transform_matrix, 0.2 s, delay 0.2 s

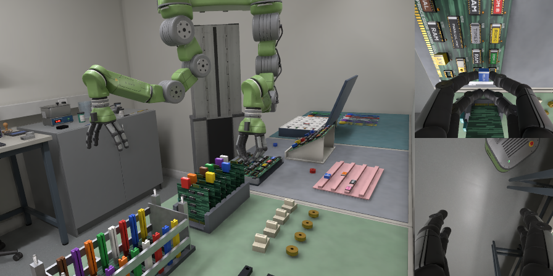R 228 -519 140, 0 0 -100, 57 82 0, 126, tips 18 -74 147, 18 74 147, -18 74 147, -18 -74 147. L 414 -15 77, 14 -14 -98, 73 68 1, 14, tips 19 14 146, 18 -15 146, -18 -8 144, -18 7 144. Base. Camera 1348 -353 425, -95 19 -26, 21 98 -6
right matrix: -0.821 0.572 -0.004 0.228 0.572 0.821 0.002 -0.519 0.005 -0.001 -1.000 0.140; gripper: 0.126; thumb: 0.018 -0.074 0.147; index: 0.018 0.074 0.147; middle: -0.018 0.074 0.147; ring: -0.018 -0.074 0.147
left matrix: -0.665 0.733 0.142 0.414 0.719 0.680 -0.141 -0.015 -0.200 0.008 -0.980 0.077; gripper: 0.014; thumb: 0.019 0.014 0.146; index: 0.018 -0.015 0.146; middle: -0.018 -0.008 0.144; ring: -0.018 0.007 0.144
base: 0.000 0.000 0.000

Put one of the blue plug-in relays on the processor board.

right matrix: -0.821 0.571 -0.004 0.228 0.571 0.821 0.001 -0.519 0.004 -0.001 -1.000 0.140
left matrix: -0.674 0.725 0.140 0.377 0.709 0.689 -0.150 -0.096 -0.205 -0.002 -0.979 0.066; gripper: 0.000; thumb: 0.019 0.010 0.145; index: 0.018 -0.008 0.143
